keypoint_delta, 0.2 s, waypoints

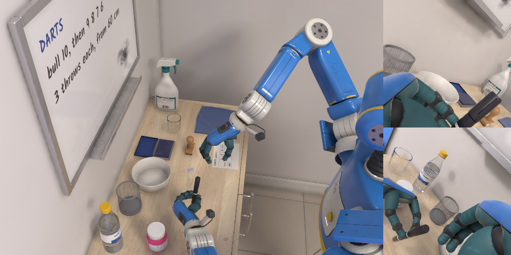R 98 920 869, -2 100 -4, -99 -3 -12, 37, tips 15 21 124, 24 72 126, 6 73 126. L 24 1042 807, 40 30 87, 91 -3 -41, 11, tips 15 -33 124, 21 -59 126, 4 -60 125. Base. Camera 1149, 1 67 74, 100 -2 0

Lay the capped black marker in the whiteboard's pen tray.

R514483525509499509500502507t500500500i500500500 L476473523480539493499537484t501488496i499508498m500503499 B500499500
